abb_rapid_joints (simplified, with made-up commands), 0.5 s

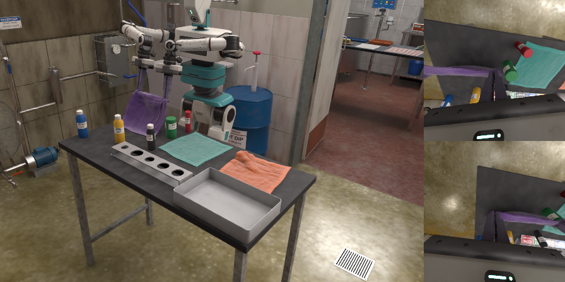R joints 107 25 -101 96 -90 80 -107, 521 -85 189, 26 0 -96, 4 100 1, 4. L joints 109 28 -103 95 91 -81 79, 530 119 190, 26 6 -97, -21 98 0, 4. Torso joints 392. Base. Camera 1808 1256 791, -75 -49 -45, -56 83 3
T_ROB_R: MoveAbsJ [107.1,25.3,-100.5,96.1,-89.5,80.4,-107.1], v10, fine, tool0;
T_ROB_R: g_MoveTo 3.7;
T_ROB_L: MoveAbsJ [108.7,27.6,-103.1,95.3,91.1,-81.4,79.3], v10, fine, tool0;
T_ROB_L: g_MoveTo 4.1;
Set_torso [391.9];
Set_base [0.0,0.0,0.0];

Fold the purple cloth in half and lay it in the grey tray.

T_ROB_R: MoveAbsJ [117.5,23.8,-95.2,90.0,-84.3,88.8,-110.3], v300, fine, tool0;
T_ROB_R: g_MoveTo 0.0;
T_ROB_L: MoveAbsJ [118.0,26.8,-97.0,89.0,95.8,-87.4,66.9], v300, fine, tool0;
T_ROB_L: g_MoveTo 6.8;
